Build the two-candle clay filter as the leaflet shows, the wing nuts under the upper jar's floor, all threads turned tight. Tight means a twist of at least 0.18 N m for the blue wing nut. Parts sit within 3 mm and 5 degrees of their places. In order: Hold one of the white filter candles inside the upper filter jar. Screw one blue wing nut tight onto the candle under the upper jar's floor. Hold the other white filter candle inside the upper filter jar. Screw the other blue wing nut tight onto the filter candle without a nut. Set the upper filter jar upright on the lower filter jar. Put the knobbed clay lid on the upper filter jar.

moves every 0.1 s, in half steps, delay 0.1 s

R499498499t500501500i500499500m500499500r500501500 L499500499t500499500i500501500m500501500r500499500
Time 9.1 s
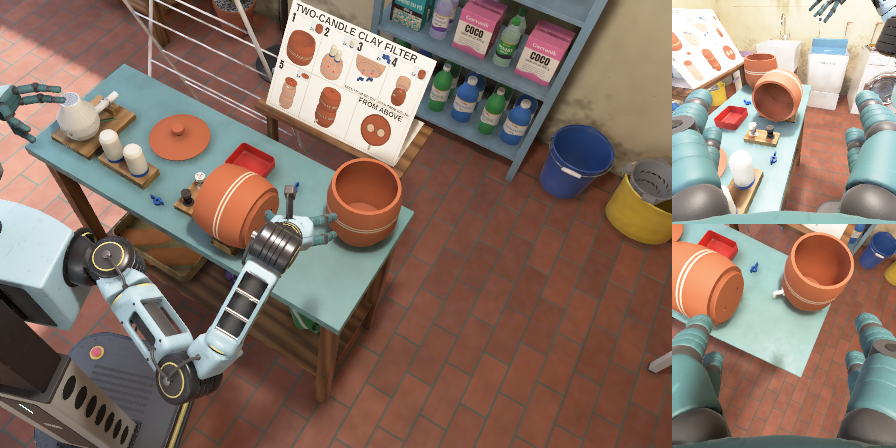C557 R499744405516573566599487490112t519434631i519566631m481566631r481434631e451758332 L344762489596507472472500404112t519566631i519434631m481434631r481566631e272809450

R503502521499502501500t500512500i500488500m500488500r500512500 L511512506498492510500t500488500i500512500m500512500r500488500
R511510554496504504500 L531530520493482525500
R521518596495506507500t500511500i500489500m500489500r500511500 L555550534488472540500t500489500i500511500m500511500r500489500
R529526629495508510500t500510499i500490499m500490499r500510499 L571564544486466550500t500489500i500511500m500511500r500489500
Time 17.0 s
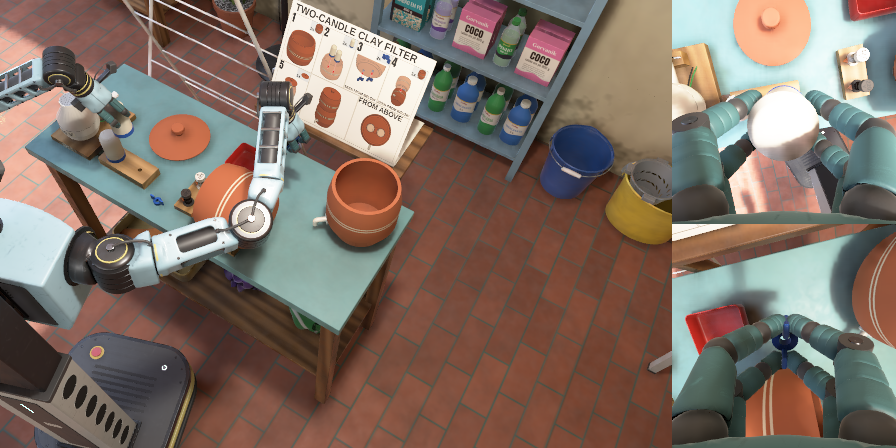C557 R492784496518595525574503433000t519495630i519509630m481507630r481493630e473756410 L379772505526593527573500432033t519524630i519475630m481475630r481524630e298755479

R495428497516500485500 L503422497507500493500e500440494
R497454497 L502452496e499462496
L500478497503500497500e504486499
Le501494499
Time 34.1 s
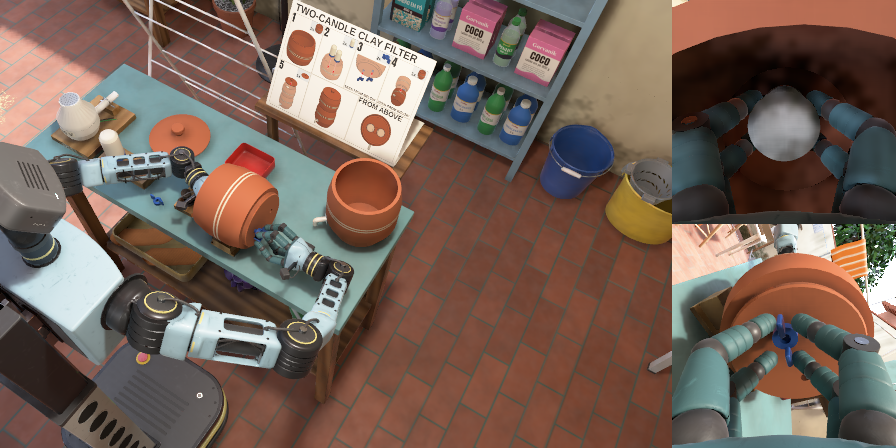C557 R476816440414500552518406529012t519486631i519514631m481514631r481486631e498776351 L453816454566504425507599512033t519524630i519476630m481475630r481525630e346800469

R527498482543500476500 Li502536482m502536482r502464482
R516500488581500452500m500497498e500504503 Li502536482m502536482r502464482
R504500496612500433500m500501500 Li502536482m502536481r502464482
R500500500628500424500 Li502536482m502536481r502464482
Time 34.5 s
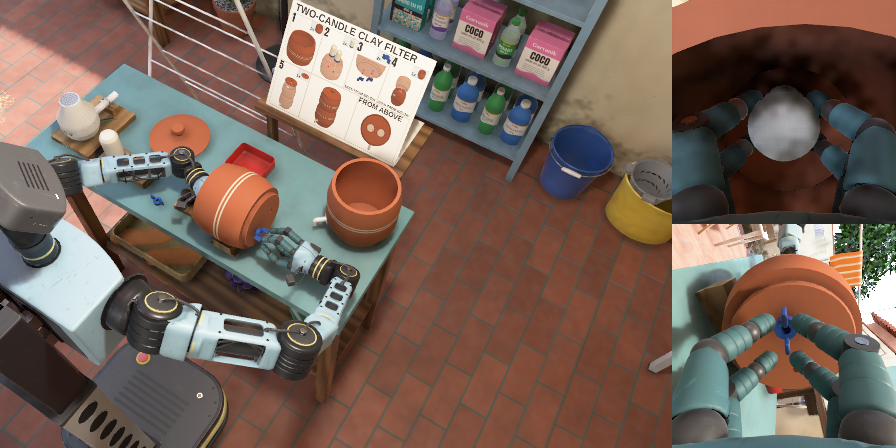C557 R480817438415500552503400505012t519486631i519514631m481512630r481486631e498776350 L453816454566504425507599512033t519524630i519476630m481475630r481525630e346800469

R499498499634500421500 Li502536482m502536481r502464482
R499498499635500420500 Li502536482m502536482r502464482
R497498500635500420500 Li502536482m502536482r502464482
R497498500635500420500 Li502536482m502536482r502464482
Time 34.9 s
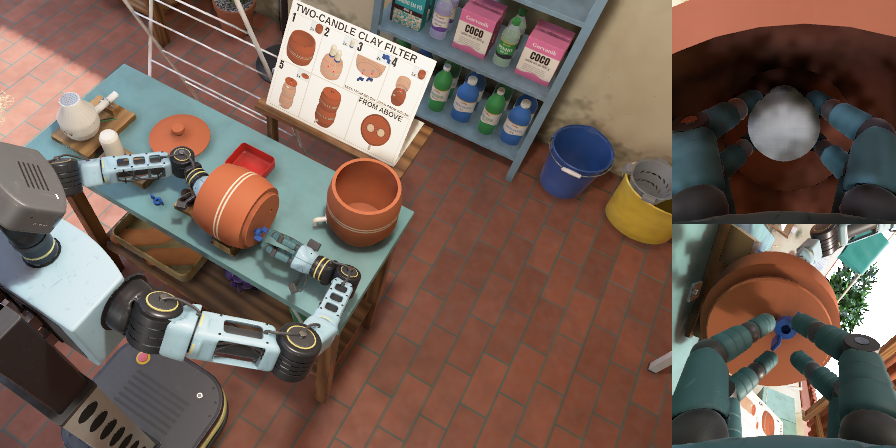C557 R480817438415500552463429440012t519485631i519514631m481514631r481486631e497779349 L453816454566504425508599512033t519525630i519476630m481475630r481525630e346800469

R497498500636500419500 Li502536482m502536481r502464482
R497498500636500419500e496510498 Li502536482m502536481r502464482
R497498500636500419500 Li502536482m502536482r502464482
R499496499635500420500 Li502536482m502536482r502464482
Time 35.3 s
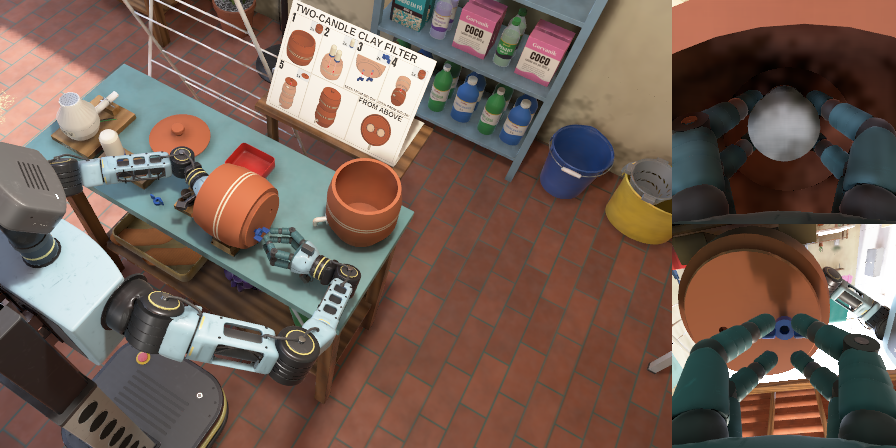C557 R480817438415500552448508415012t519485631i519514631m481514631r481486631e496781349 L453816454566504425508599512033t519524630i519476630m481475630r481525630e346800469

R499498499635500420500 Li502536482m502536482r502464482
R499496499635500420500 Li502536482m502536482r502464482
R496498498636500419500 Li502536482m502536482r502464482
R494498500631500424500 Li502536482m502536482r502464482
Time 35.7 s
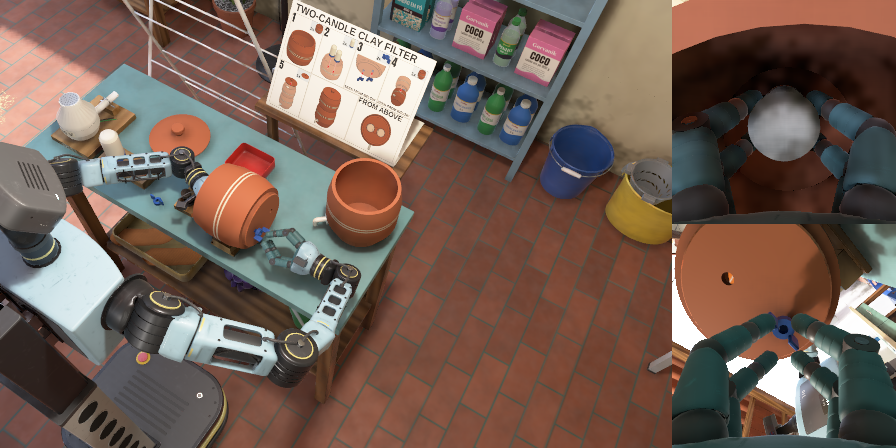C557 R480816438415500552470581449012t519485631i519514631m481514631r481486631e495783348 L453816454566504425508599512033t519525630i519476630m481475630r481525630e346800469

R480498507595500445500 Li502536482m502536482r502464482
R466498516547500472500e497506503 Li502536482m502536482r502464482
R469498517482500510500e502496509 Li502536482m502536482r502464482
R480498510427500544500 Lt499479493i502536482m502536482r502464482
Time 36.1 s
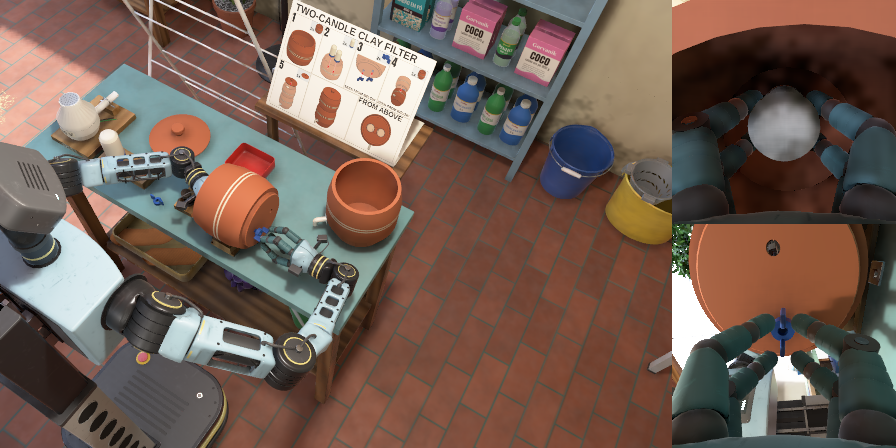C557 R477816440414500552496600493012t519485631i519514631m481514631r481486631e494785348 L453816454566504425508599512033t519525630i519476630m481475630r481525630e346800469

R490498504390500566500 Li502536482m502536482r502464482
R494500500372500573500 Li502536482m502536482r502464482
R494500500365500577500t500501500 Li502536482m502536482r502464482
R494500500364500578500 Li502536482m502536482r502464482
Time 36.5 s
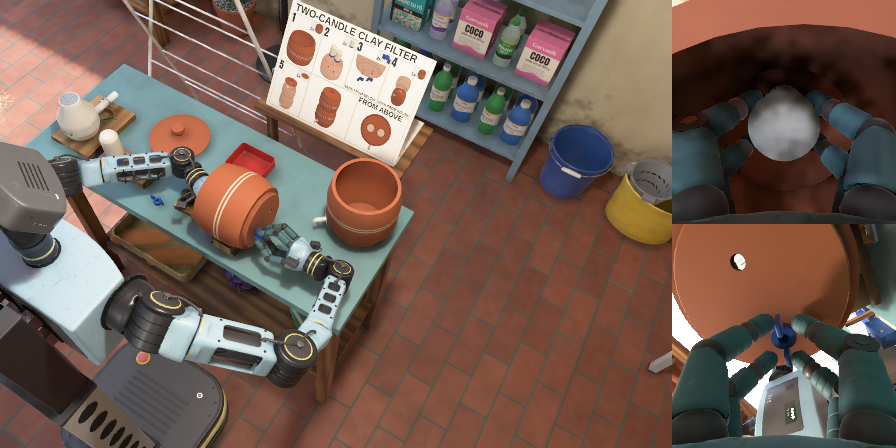C557 R476816441414500552465574442013t519485631i519514631m481514631r481486631e495783348 L453816454566504425507599512033t519525630i519476630m481475630r481525630e346800469

R496500498365500580500 Li502536482m502536482r502464482
R496500498365500580500 Li502536482m502536482r502464482
R497500500365500580500t500502499e506480510 Li502536482m502536482r502464482
R496500498364500578500 Li502536482m502536482r502464482
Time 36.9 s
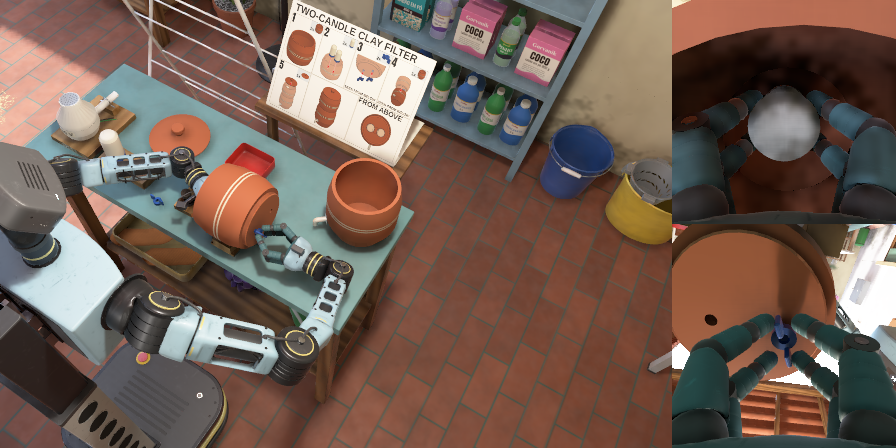C557 R475817441414500552448497414012t519485632i519514631m481514631r481486631e496781349 L453816454566504425507599512033t519525630i519476630m481475630r481525630e346800469

R497498500364500578500 Li502536482m502536482r502464482
R497498497362500580500m500499500 Li502536482m502536482r502464482
R497498497364500581500 Li502536482m502536482r502464482
R496498498365500580500 Li502536482m502536482r502464482
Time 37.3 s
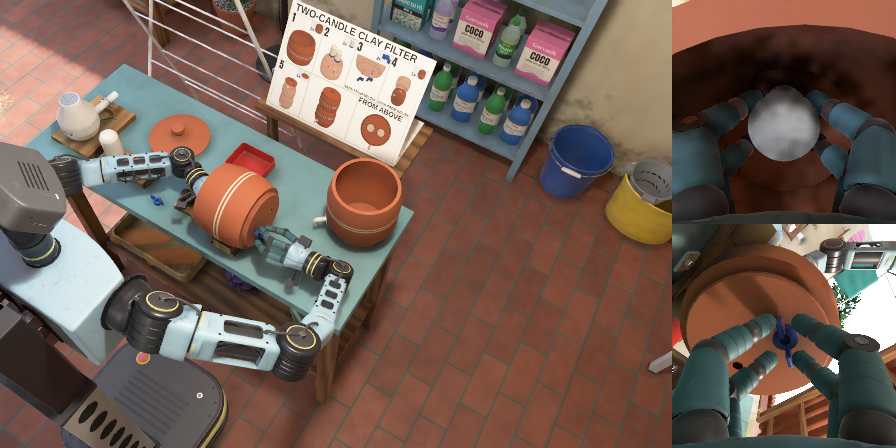C557 R475817441414500552467422447011t519486631i519514631m481515631r481486631e497778350 L453816454566504425507599512033t519525630i519476630m481475630r481525630e346800469

R496498498365500580500m500498500 Li502536482m502536482r502464482
R500498497371500575500 Li502536482m502536482r502464482
R513498488405500555500 Li502536482m502536482r502464482
R527498482452500527500m500497499 Li502536482m502536482r502464482
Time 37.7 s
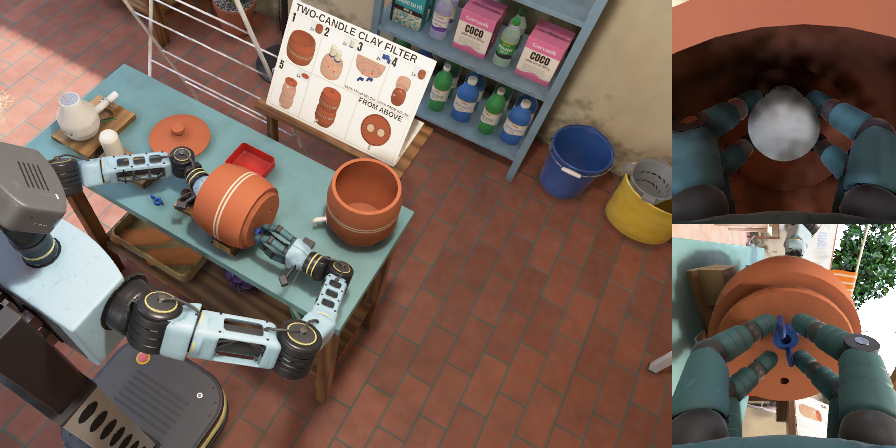C557 R475817440414500552508401514011t519487631i519514631m481516632r481486631e498776351 L453816454566504425507599512033t519525630i519476630m481475630r481525630e346800469

R527498482518500490500t500499500 Li502536482m502536482r502464482
R516500488573500456500m500496498e500504503 Li502536482m502536482r502464482
R506500495611500436500m500499499 Li502536482m502536482r502464482
R499498499628500424500m500501500 Li502536482m502536481r502464482
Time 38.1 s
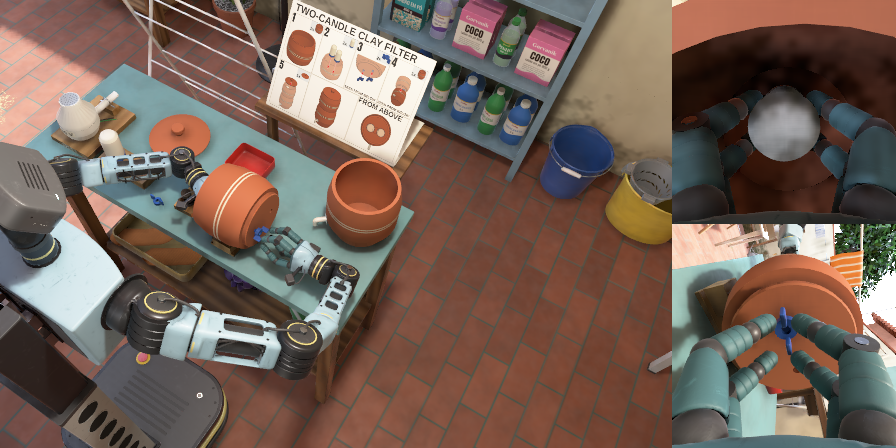C557 R479817438415500552503400505012t519486631i519514631m481513631r481486631e498776350 L453816454566504425507599512033t519525630i519476630m481475630r481525630e346800469

R497498500634500421500 Li502536482m502536481r502464482
R497498500635500420500 Li502536482m502536482r502464482
R500498500635500420500 Li502536482m502536482r502464482
R500498500635500420500 Li502536482m502536481r502464482
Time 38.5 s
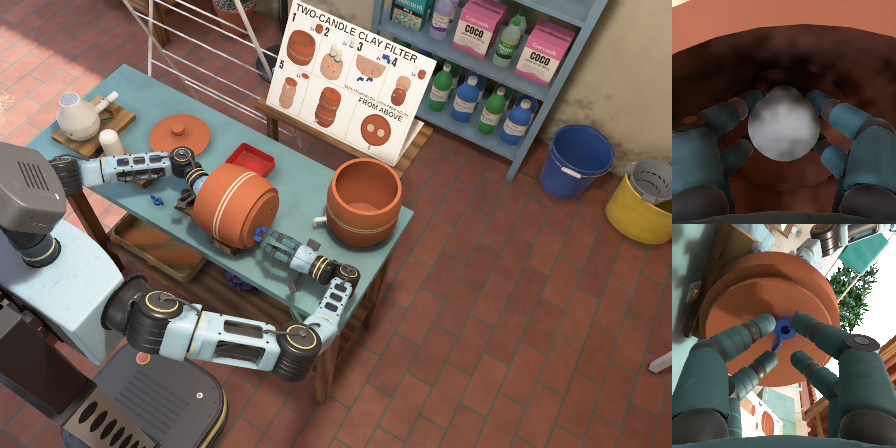C557 R479817438414500552463429440012t519486631i519514631m481514631r481486631e497779349 L453816454566504425508599512033t519525630i519476630m481475630r481525630e346800469

R497498500636500419500e497512500 Li502536482m502536481r502464482
R497498500636500419500 Li502536482m502536482r502464482
R497498500636500419500 Li502536482m502536482r502464482
R499496499635500420500 Li502536482m502536481r502464482
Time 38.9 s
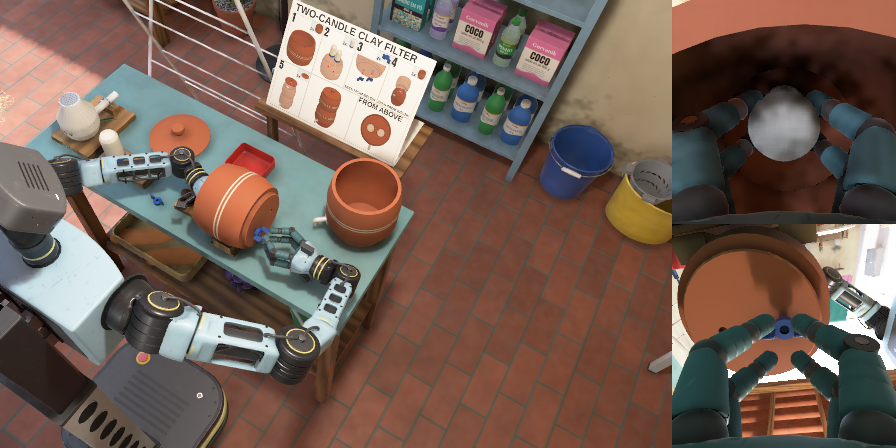C557 R480817438414500552448508415012t519486631i519514631m481514631r481486631e496780349 L453816454566504425507599512033t519525630i519476630m481475630r481525630e346800469

R497496500635500420500 Li502536482m502536481r502464482
R496498498635500420500 Li502536482m502536482r502464482
R496498498636500419500 Li502536482m502536482r502464482
R494498500631500424500e494512500 Li502536482m502536482r502464482
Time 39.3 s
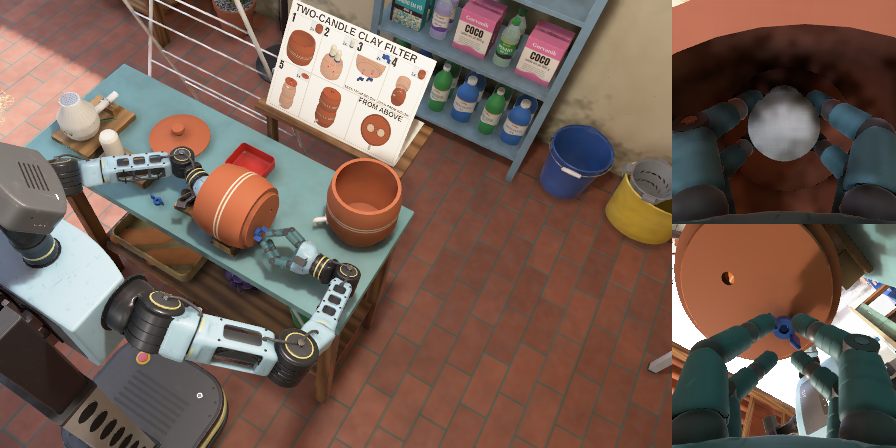C557 R480816438414500552470581449012t519486631i519514631m481514631r481486631e495783348 L453816454566504425507599512033t519525630i519476630m481475630r481525630e346800469

R481498509595500445500 Li502536482m502536481r502464482
R466496516554500468500 Li502536482m502536481r502464482
R468498515 Li502536482m502536482r502464482
Li502536482m502536482r502464482
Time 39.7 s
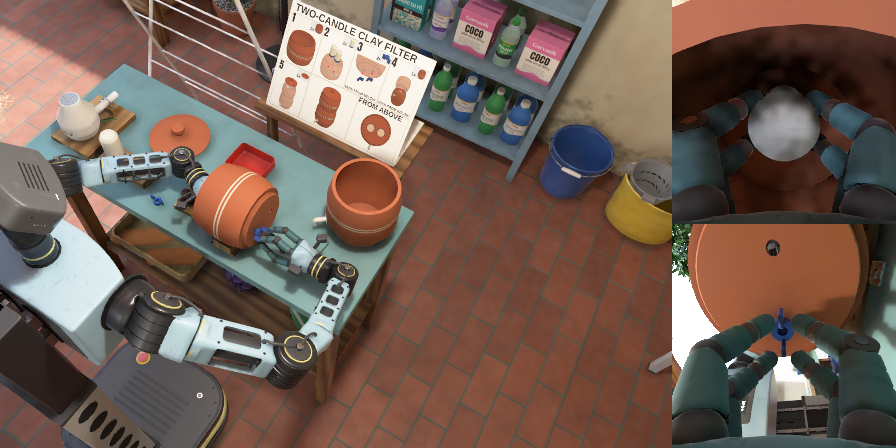C557 R477816440415500552497600495012t519486631i519514631m481514631r481486631e495784348 L453816454566504425508599512033t519525630i519476630m481475630r481525630e346800469

Li502536482m502536482r502464482
Li502536482m502536482r502464482
R497498500 Li502536482m502536482r502464482
Li502536482m502536482r502464482
R497498500493500504500 Li502536482m502536482r502464482
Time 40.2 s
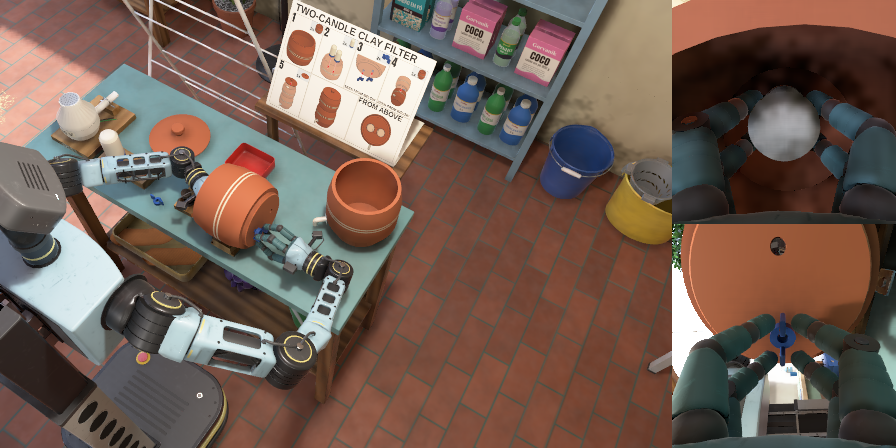C557 R475816441415500552498600497012t519486631i519514631m481514631r481486631e495784348 L453816454566504425507599512033t519525630i519476630m481475630r481525630e346800469

R497498500460500525500 Li502536482m502536482r502464482
R497498500419500548500 Li502536482m502536482r502464482
R497498500388500567500 Li502536482m502536482r502464482
R497500500374500575500 Li502536482m502536482r502464482
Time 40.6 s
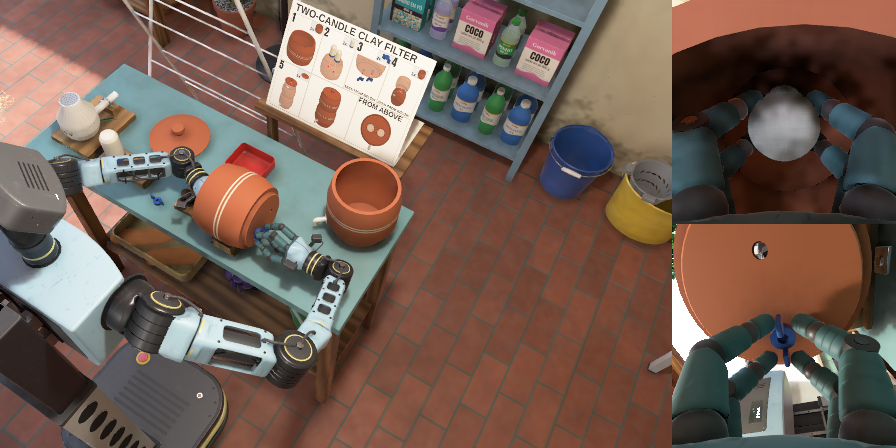C557 R475816441415500552479591465012t519485631i519514631m481514631r481486631e495783348 L453816454566504425507599512033t519525630i519476630m481475630r481525630e346800469

R496500498366500579500t500501500 Li502536482m502536482r502464482
R496500498364500578500 Li502536482m502536482r502464482
R496500498364500578500e508482512 Li502536482m502536482r502464482
R497500500364500578500t500502500m500499500 Li502536482m502536482r502464482
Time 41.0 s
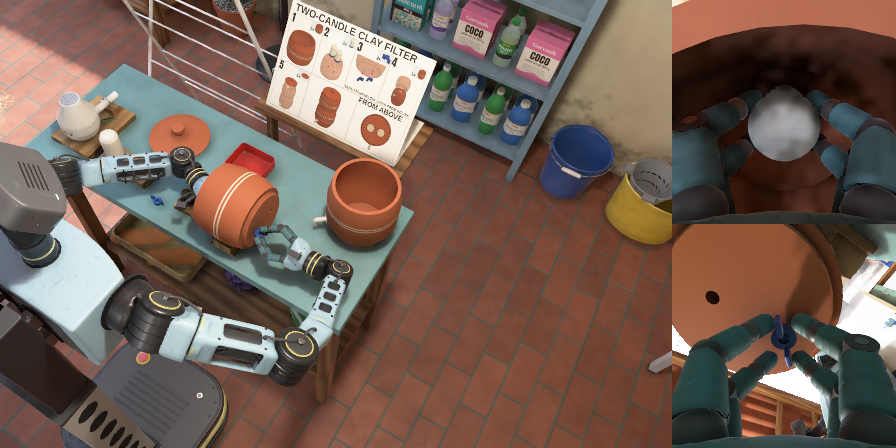C557 R475817441414500552450529418012t518485631i519514631m481515631r481486631e496781349 L453816454566504425507599512033t519525630i519476630m481475630r481525630e346800469

R497498500365500580500 Li502536482m502536482r502464482
R496500498365500580500 Li502536482m502536482r502464482
R497498497365500580500 Li502536482m502536482r502464482
R496498498364500578500 Li502536482m502536482r502464482
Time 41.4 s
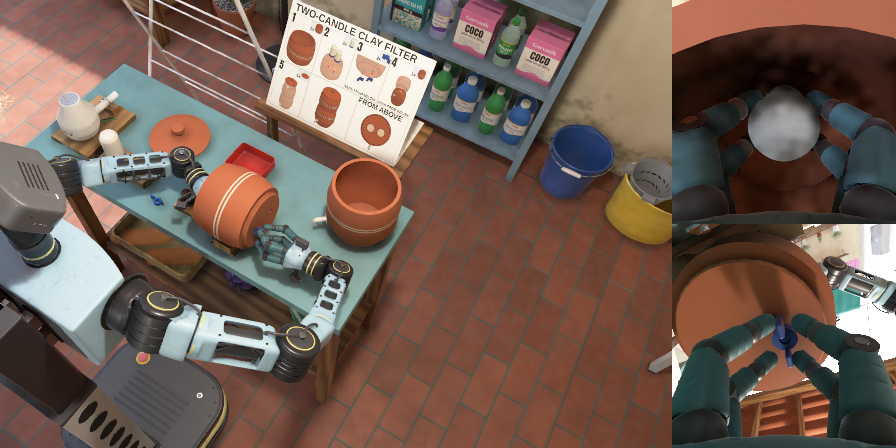C557 R475817441414500552456446428011t518486631i519514631m481515631r481486631e497779350 L453816454566504425507599512033t519525630i519476630m481475630r481525630e346800469

R496498498362500580500 Li502536482m502536482r502464482
R496498498362500580500m500498500e505484509 Li502536482m502536482r502464482
R496498498365500580500 Li502536482m502536482r502464482
R500498497372500576500m500497499 Li502536482m502536482r502464482
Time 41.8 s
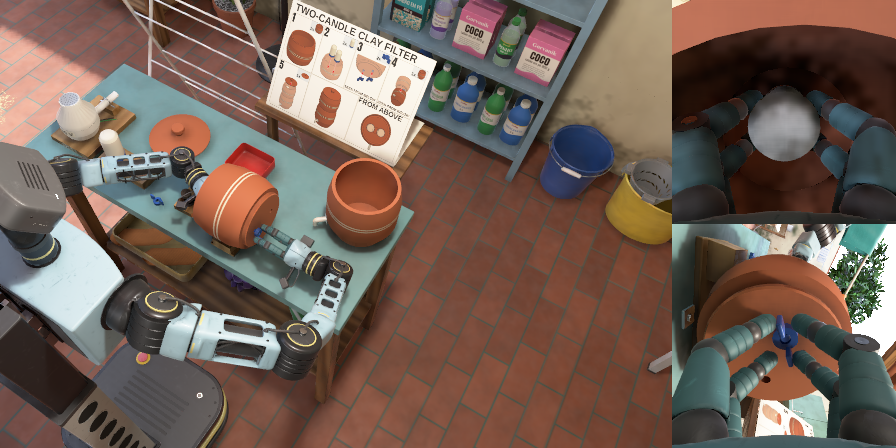C557 R475817441414500552493401488011t518486631i519514631m481515632r481486631e498776351 L453816454566504425507599512033t519525630i519476630m481475630r481525630e346800469

R513498488405500555500 Li502536482m502536482r502464482
R527498482452500527500 Li502536482m502536482r502464482
R527498482518500490500 Li502536482m502536482r502464482
R516500488573500456500t500500499m500497499 Li502536482m502536482r502464482
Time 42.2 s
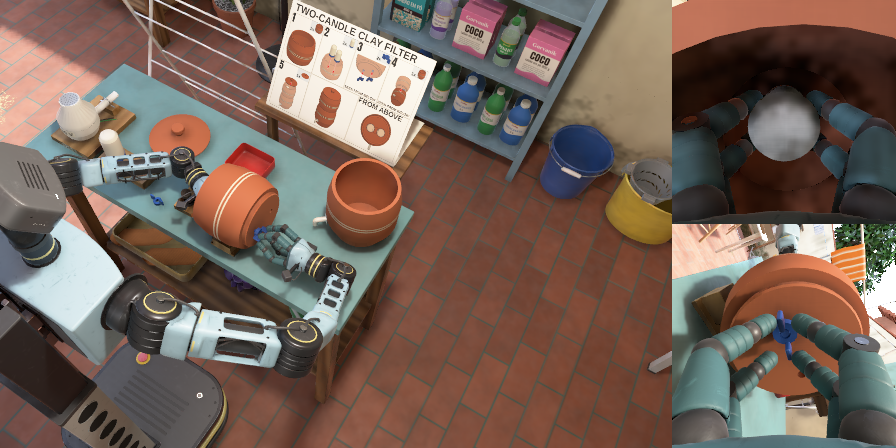C557 R478816439414500552514404523011t518487631i519514631m481513631r481486631e498775351 L453816454566504425507599512033t519525630i519476630m481475630r481525630e346800469

R506500495611500436500t500499500m500499500e497508500 Li502536482m502536482r502464482
R500500497628500424500m500501500 Li502536482m502536482r502464482
R497498500634500421500 Li502536482m502536482r502464482
R497498500635500420500 Li502536482m502536482r502464482
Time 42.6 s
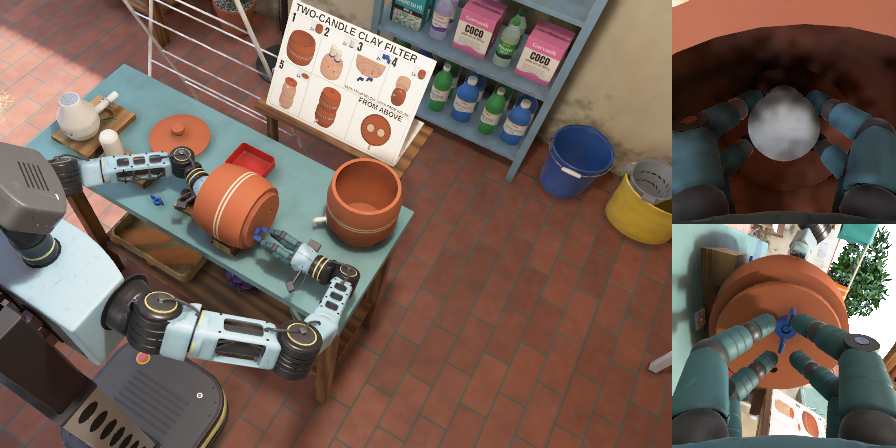C557 R479817438415500552477411462012t518486631i519514631m481513631r481486631e498777350 L453816454566504425507599512033t519525630i519476630m481475630r481525630e346800469

R497498500635500420500 Li502536482m502536482r502464482
R497498500635500420500 Li502536482m502536482r502464482
R497498500636500419500 Li502536482m502536482r502464482
R497498500636500419500e497512503 Li502536482m502536482r502464482
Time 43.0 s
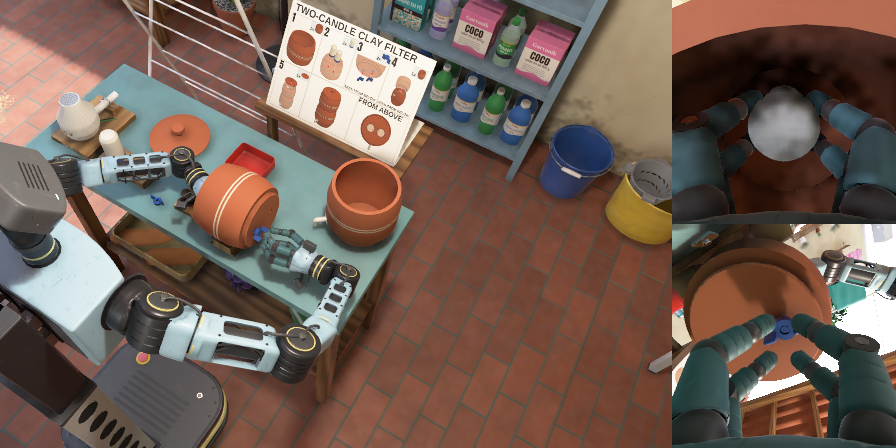C557 R479817438414500552450475417012t518486631i519514631m481514631r481486631e497779349 L453816454566504425507599512033t519525630i519476630m481475630r481525630e346800469

R499498499636500419500 Li502536482m502536482r502464482
R499498499635500420500 Li502536482m502536481r502464481
R499496499635500420500 Li502536482m502536481r502464481
R497496500635500420500 Li502536482m502536482r502464482
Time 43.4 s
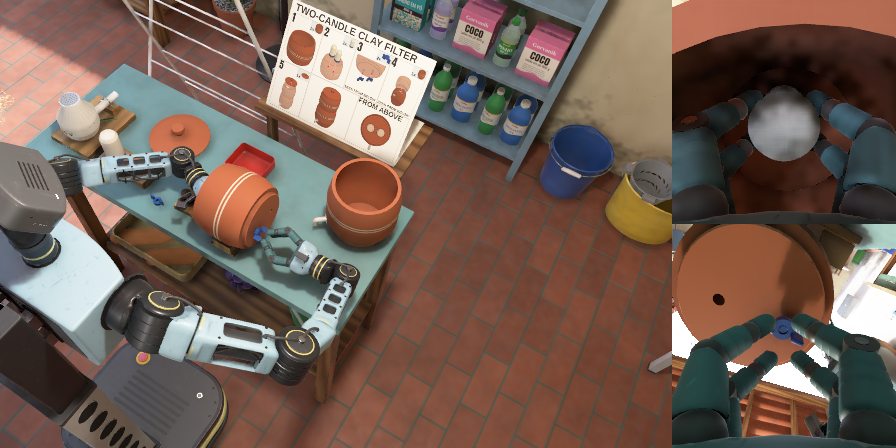C557 R479816438414500552458558430012t518486631i519514631m481514631r481486631e496781349 L453816454566504425507599512033t519525630i519476630m481475630r481525630e346800469

R497496500636500419500 Li502536482m502536482r502464482
R494498500629500423500 Li502536481m502536481r502464481
R480498507595500445500 Li502536482m502536481r502464481
R466498516548500473500 Li502536482m502536481r502464481
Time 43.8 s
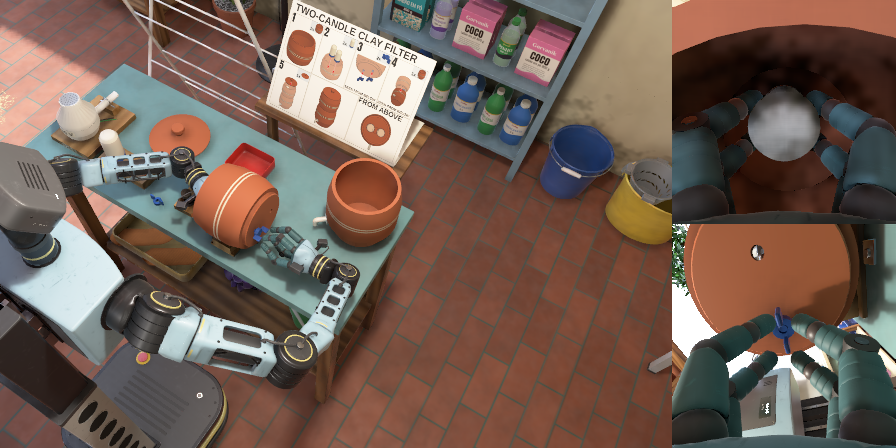C557 R479816439415501552493599487012t518486631i519514631m481514631r481486631e495784347 L453816454566504425507599512033t519525630i519476630m481475630r481525630e346800469

R469498517482500510500e501500510 Li502536482m502536481r502463481
R480500510427500544500e505490512 Li502536482m502536481r502463481
R490500504389500564500 Li502536482m502536481r502463481
R494500500374500575500 Li502536482m502536481r502463481
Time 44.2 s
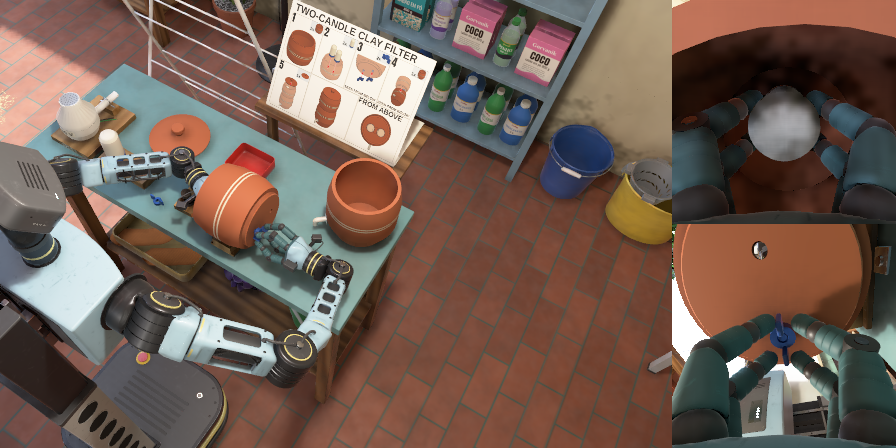C557 R475816441414500552479591465012t518485631i519514631m481514631r481486631e495783348 L453816454566504425507599512033t519525630i519476630m481475630r481525630e346800469

R494500500366500579500t500501500 Li502536482m502536481r502463481
R494498500365500580500 Li502536482m502536481r502463481
R497498500364500578500 Li502536482m502536481r502463481
R497498500364500578500 Li502536482m502536481r502463481
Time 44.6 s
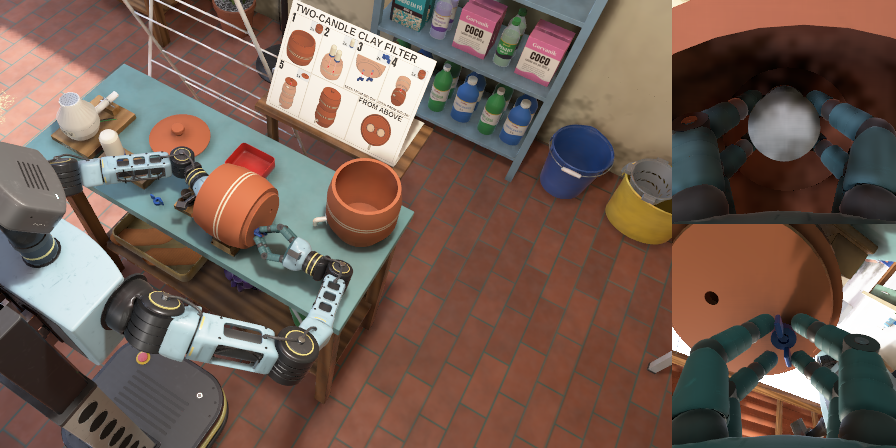C557 R475816441414500552450529418012t518485631i519514631m481514631r481486631e496781349 L453816454566504425507599512033t519525630i519476630m481475630r481525630e346800469

R496500498364500578500e508482512 Li502536482m502536481r502463481
R496500498364500578500 Li502536482m502536481r502463481
R496500498365500580500t500501499m500499500 Li502536482m502536481r502463481
R496500498365500580500 Li502536482m502536481r502463481
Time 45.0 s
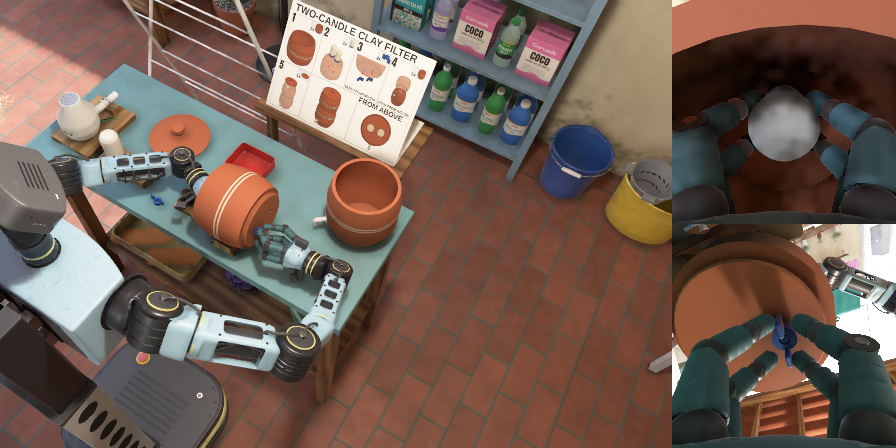C557 R475817441414500552456446428012t518486631i519514631m481515631r481486631e497778350 L453816454566504425507599512033t519525630i519476630m481475630r481525630e346800469

R496498498364500581500 Li502536482m502536481r502463481
R496498498362500580500 Li502536482m502536481r502463481
R496498498362500580500m500498500 Li502536482m502536481r502463481
R496498498371500575500 Li503536482m502536481r502463481
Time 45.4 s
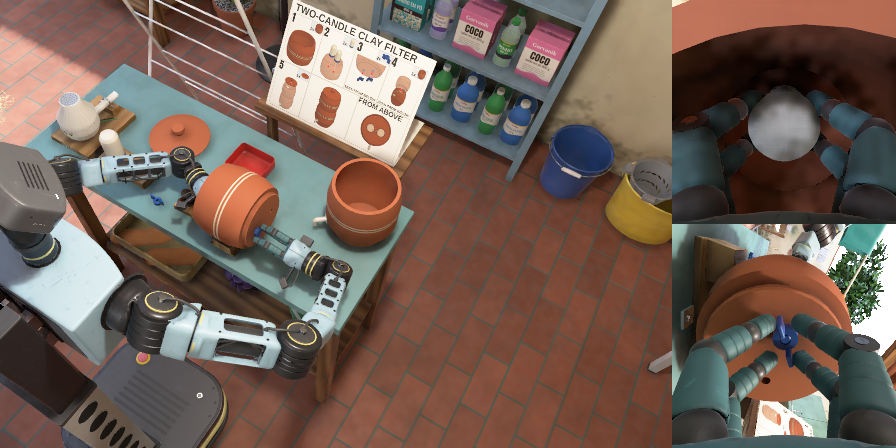C557 R475817441415500552493401489011t518486631i519514631m481515631r481486631e498776351 L453816454566504425507599512033t519525630i519476630m481475630r481525630e346800469

R497498500406500554500 Li503536482m502536481r502463481
R497498500446500532500 Li503536482m502536481r502463481
Rm500497499 Li503536482m502536481r502463481
Li503536482m503536481r503463481
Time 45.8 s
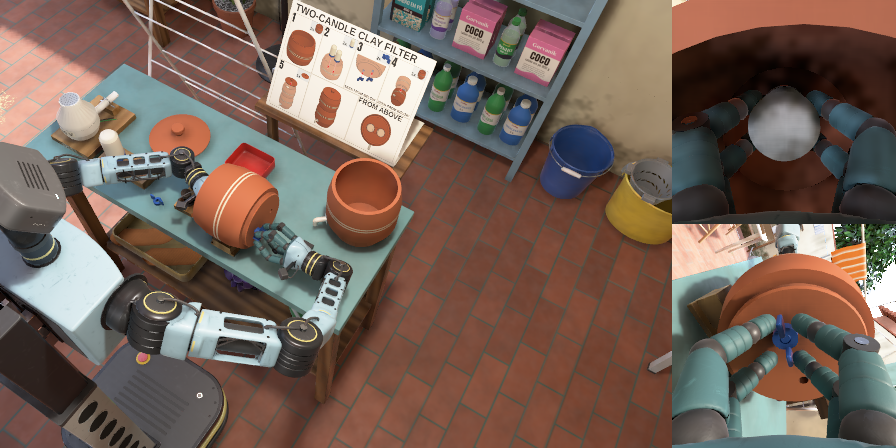C557 R475816441414500552517406528011t518486631i519514631m481515632r481486631e498775352 L453816454566504425507599512033t519525630i519476630m481475630r481525630e346800469

Rm500497499 Li503536482m503536481r503463481
Li503536482m503536481r503463481
R500500497m500497499 Li503536482m503536481r503463481
R513500488e501492501 Li503536482m503536481r503463481
R528500480507500496500 Li503536482m503536481r503463481
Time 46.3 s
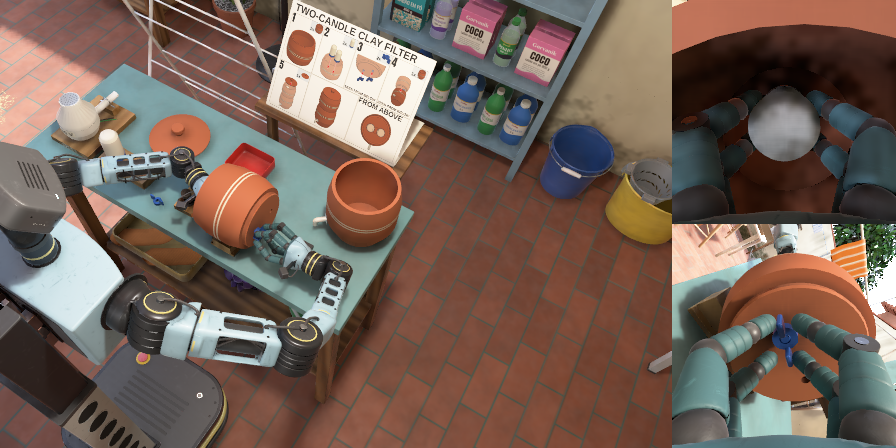C557 R475816441414500552518406529011t518486631i519514631m481515631r481486631e498775352 L453816454566504425507599512033t519525630i519476630m481475630r481525630e346800469

R528498480541500474500t500500501 Li503536482m503536481r503463481
R516498488581500452500 Li503536482m503536481r503463481
R506498495613500434500m500499500 Li503536482m503536481r503463481
R499498499628500424500m500501500 Li503536482m503536481r503463481
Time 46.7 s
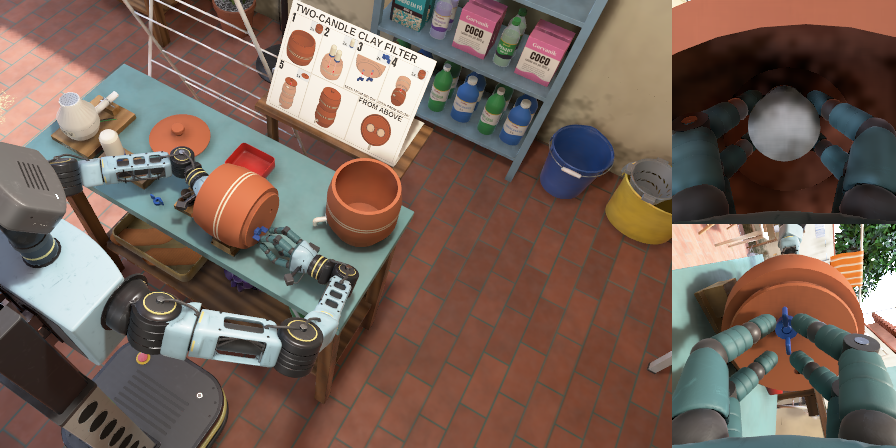C557 R479817438415500552503400505011t518486631i519514631m481512631r481486631e498776351 L453816454566504425507599512033t519525630i519476630m481475630r481525630e346800469

R497498500634500421500 Li503536482m503536481r503463481
R497498500635500420500m500502500 Li503536482m503536481r503463481
R497498500635500420500e497510500 Li503536482m503536481r503463481
R497500500635500420500 Li503536482m503536481r503463481
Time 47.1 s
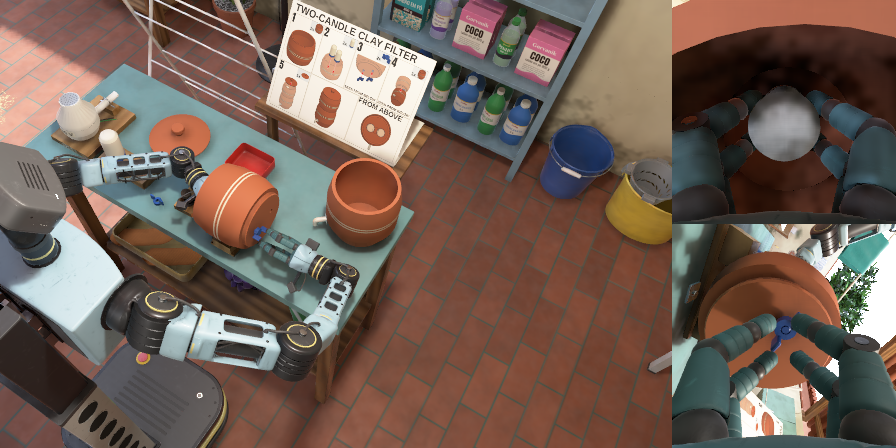C557 R479817438414500552463429440011t518486631i519514631m481513631r481486631e497778350 L453816454566504425507599512033t519525630i519476630m481475630r481525630e346800469

R499498501636500419500 Li503536482m503536481r503463481
R500498500636500419500 Li503536482m503536481r503463481
R499496499636500419500 Li503536482m503536481r503463481
R499496499635500420500 Li503536482m503536481r503463481
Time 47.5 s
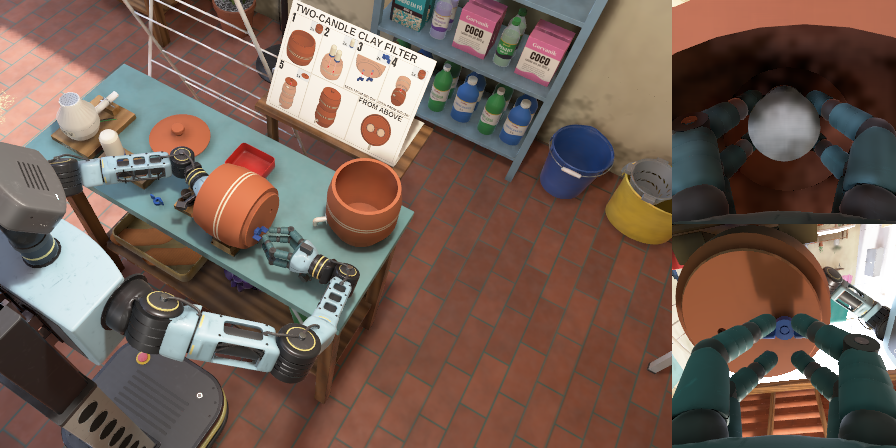C557 R479817439414500552448508415011t518486631i519514631m481514631r481486631e496780349 L453816454566504425507599512033t519525630i519476630m481475630r481525630e346800469

R496498498635500420500 Li503536482m503536481r503463481
R497498500635500420500 Li503536482m503536481r503463481
R497498500636500419500e495512497 Li503536482m503536481r503463481
R494498500631500424500 Li503536482m503536481r503463481
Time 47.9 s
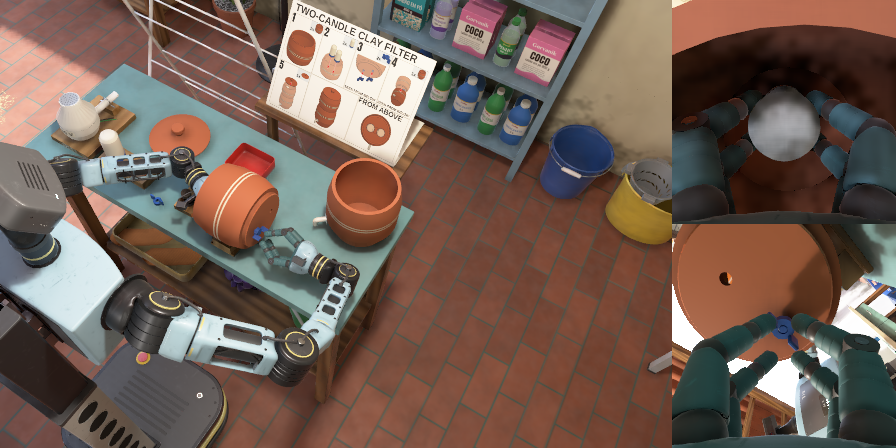C557 R479816439414500552470581449011t518486631i519514631m481514631r481486631e495782348 L453816454566504425507599512033t519525630i519476630m481475630r481525630e346800469

R480498507595500445500 Li503536482m503536481r503463481
R466498516548500473500 Li503536482m503536481r503463481
R469498517482500510500 Li503536482m503536481r503463481
R480498510427500544500 Li503536482m503536481r503463481
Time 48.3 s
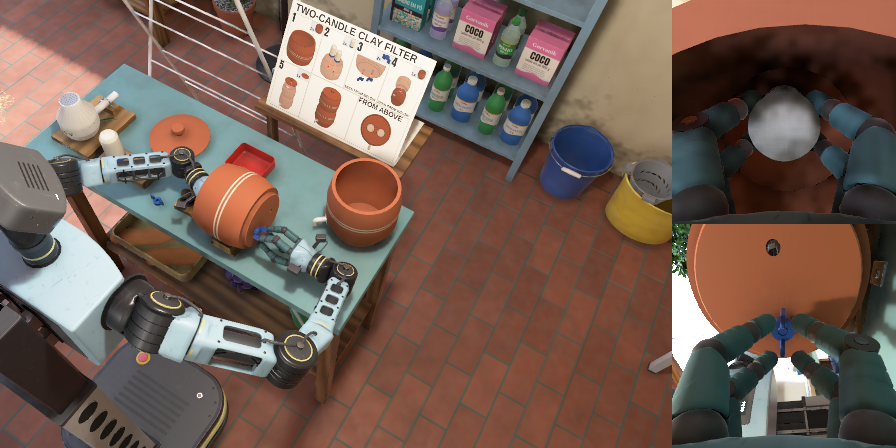C557 R476816440414500552496600493011t518486631i519514631m481514631r481486631e495784348 L453816454566504425507599512033t519525630i519476630m481475630r481525630e346800469

R490500504389500564500 Li503536482m503536481r503463481
R494500500371500575500 Li503536482m503536481r503463481
R496500498366500579500e508482512 Li503536482m503536482r503463481
R496500498365500580500t500500499 Li503536482m503536482r503463481
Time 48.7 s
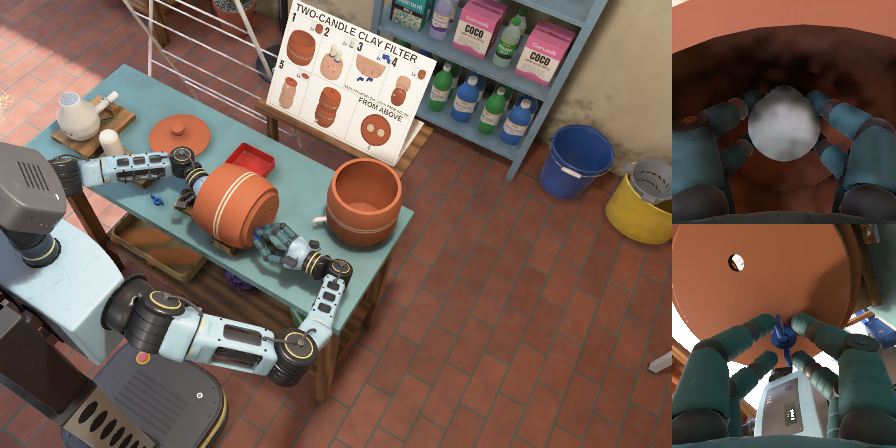C557 R475816441414500552465574442012t518486632i519514631m481514631r481486631e496782349 L453816454566504425507599512033t519525630i519476630m481475630r481525630e346800469

R497500500364500578500 Li503536482m503536482r503463481
R497500500364500578500t500501499 Li503536482m503536481r503463481
R497500500364500578500 Li503536482m503536482r503463481
R496498498364500578500 Li503536482m503536482r503463481
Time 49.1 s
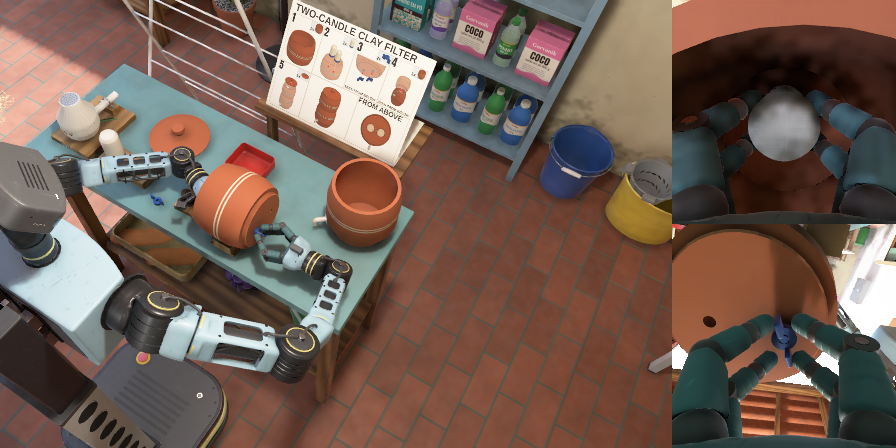C557 R475817441414500552448497414012t518485631i519514631m481515631r481486631e497779350 L453816454566504425507599512033t519525630i519476630m481475630r481525630e346800469

R496498498365500580500m500499500 Li503536482m503536482r503463481
R496498498365500580500t501501500m500498500e505484509 Li503536482m503536482r503463481
R496498498365500580500 Li503536482m503536482r503463481
R496498498364500578500t501501500 Li503536482m503536482r503463481
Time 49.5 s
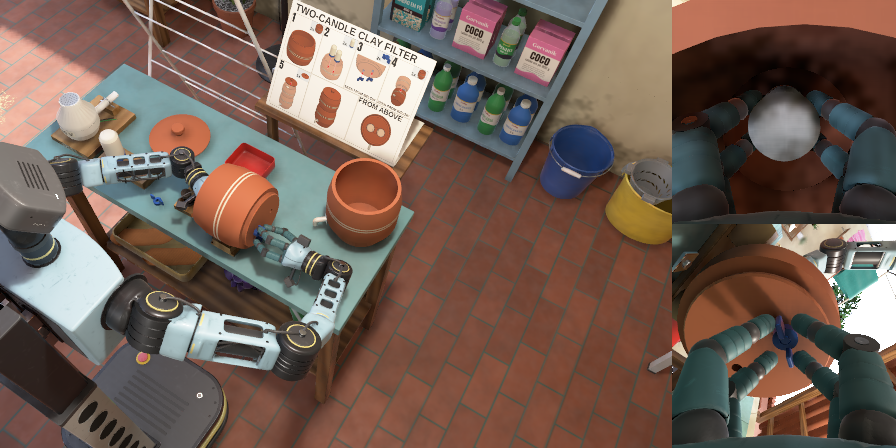C557 R474817441414500552467422446012t519486631i519514631m481515631r481486631e498777351 L453816454566504425507599512033t519525630i519476630m481475630r481525630e346800469

R496498498364500578500t500501500 Li503536482m503536482r503463481
R499498496369500576500m500497500 Li503536482m503536482r503463481
R513498488405500555500 Li503536482m503536482r503463481
R527498482452500530500 Li503535482m503536482r503463481
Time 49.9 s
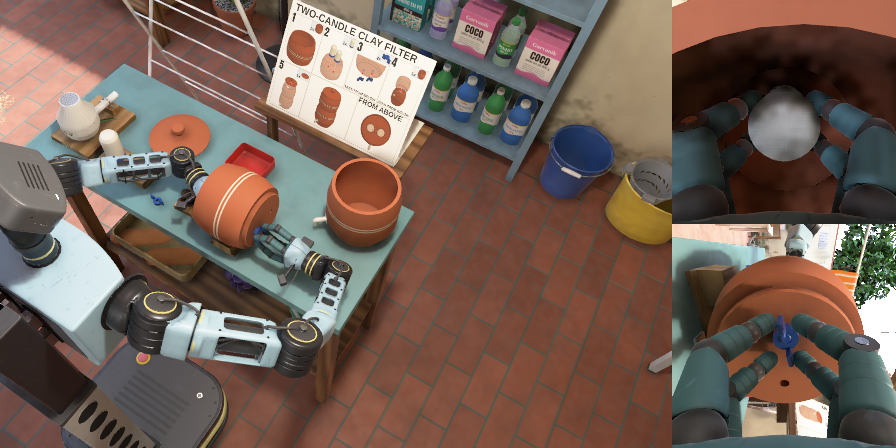C557 R475817441414500552508401514011t519486631i519514631m481515632r481486631e498775351 L453816454566504425507599512033t519525630i519476630m481475630r481525630e346800469

R528498483518500490500 Li503535482m503536482r503463481
R516500488573500456500t499500500e499504499 Li503535482m503536482r503463481
R506500495610500434500t500499500m500499499e499508501 Li503536482m503536482r503463481
R499498499628500424500m500501499e499510501 Li503536482m503536482r503463481
